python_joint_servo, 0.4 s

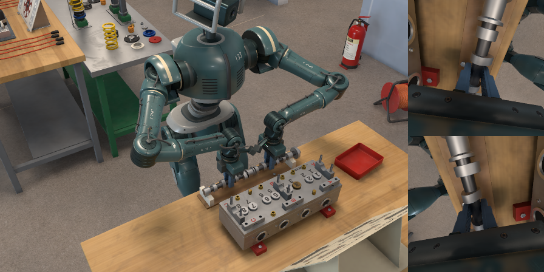R joints 79 36 -102 122 72 -79 -2, 333 -103 49, 0 0 -100, 100 0 0, 20. L joints 73 33 -96 120 71 -84 -1, 333 81 48, -1 0 -100, -100 0 1, 20. Torso joints 419. Base. Camera 1218 -696 1162, -67 37 -64, 50 87 -2
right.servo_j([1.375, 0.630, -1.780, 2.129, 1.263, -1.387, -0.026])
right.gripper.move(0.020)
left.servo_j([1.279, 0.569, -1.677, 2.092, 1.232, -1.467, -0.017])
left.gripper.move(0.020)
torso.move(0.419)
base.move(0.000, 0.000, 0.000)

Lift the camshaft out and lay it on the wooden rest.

right.servo_j([1.355, 0.624, -1.793, 2.112, 1.241, -1.372, -0.040])
right.gripper.move(0.000)
left.servo_j([1.262, 0.564, -1.686, 2.078, 1.208, -1.463, -0.016])
left.gripper.move(0.000)
